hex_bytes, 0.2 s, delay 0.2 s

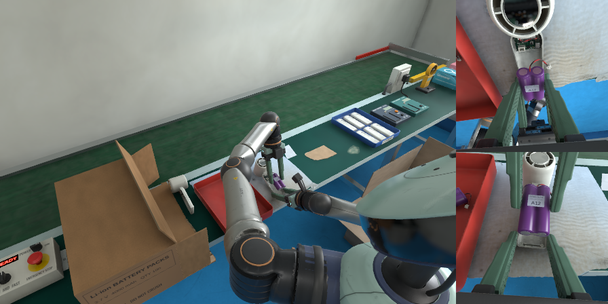R 180 808 724, -39 57 72, 88 2 47, 42. L 166 758 751, 15 95 -29, 90 0 44, 35. Camera 823, -1 64 77, 100 2 0

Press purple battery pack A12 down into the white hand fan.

80080080080080080097E845802865800800800FFF
